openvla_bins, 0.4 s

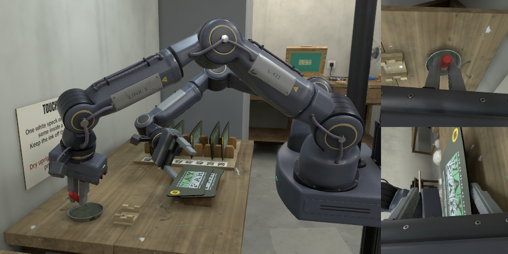R -17 109 1005, 55 49 -68, -39 87 30, 84. L -249 157 796, -16 84 51, -95 -26 14, 12. Base. Camera 415, -1 -97 -24

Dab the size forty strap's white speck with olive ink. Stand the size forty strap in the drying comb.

128 128 128 128 128 127 102 128 128 128 128 128 128 1 128 128 128
